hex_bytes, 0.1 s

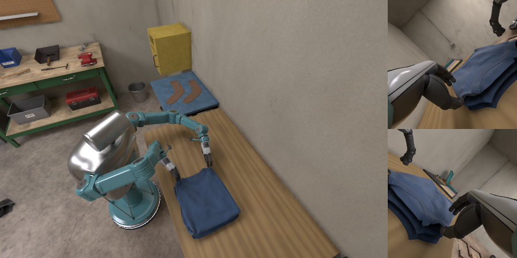R -129 1014 516, 29 87 -39, 53 -49 -69, 44, tips 15 17 124, 21 76 126, 5 76 126. L 71 1013 612, 13 87 -47, -22 49 84, 44, tips 15 -17 124, 21 -77 126, 4 -76 125. Base. Camera 1924, -1 75 67, 100 2 0

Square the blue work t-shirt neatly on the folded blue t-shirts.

8047E285D7BB8127ED8A480080080080080080080080080080282286585480E81189D800800800800800800800800800800800800
